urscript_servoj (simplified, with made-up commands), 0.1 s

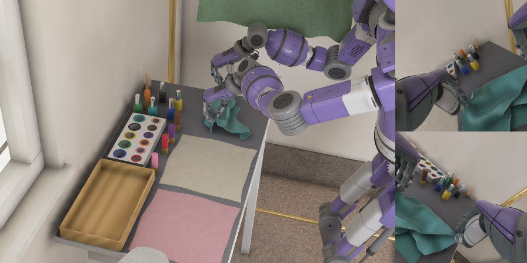R joints 26 22 5 99 22 -72 1, 502 -314 62, 1 0 -100, 100 -2 1, 0, tips 16 34 124, 21 49 125, 4 47 125, -13 47 121. L joints 76 -1 -88 71 22 -73 81, 515 -127 60, 1 0 -100, -100 3 -1, 0, tips 18 -37 124, 22 -51 126, 4 -45 124, -13 -47 122. Torso joints 494. Base. Camera 477 1466 1281, 4 -78 -63, -100 -9 4
right: servoj([0.4606, 0.3828, 0.0794, 1.7315, 0.3779, -1.2498, 0.0098])
right: rq_move(255)
right: set_thumb([0.016, 0.034, 0.124])
right: set_index([0.021, 0.049, 0.125])
right: set_middle([0.004, 0.047, 0.125])
right: set_ring([-0.013, 0.047, 0.121])
left: servoj([1.3306, -0.0212, -1.5431, 1.2457, 0.3863, -1.2806, 1.4070])
left: rq_move(255)
left: set_thumb([0.018, -0.037, 0.124])
left: set_index([0.022, -0.051, 0.126])
left: set_middle([0.004, -0.045, 0.124])
left: set_ring([-0.013, -0.047, 0.122])
set_torso([0.494])
set_base([0.000, 0.000, 0.0000])

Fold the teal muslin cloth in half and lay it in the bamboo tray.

right: servoj([0.4368, 0.3876, 0.0975, 1.8170, 0.3720, -1.2812, 0.0346])
right: set_thumb([0.017, 0.047, 0.120])
right: set_index([0.020, 0.040, 0.121])
right: set_middle([0.004, 0.042, 0.123])
left: servoj([1.3597, 0.0076, -1.5496, 1.3314, 0.3799, -1.3278, 1.4378])
left: set_thumb([0.017, -0.049, 0.119])
left: set_index([0.020, -0.041, 0.122])
left: set_middle([0.005, -0.042, 0.123])
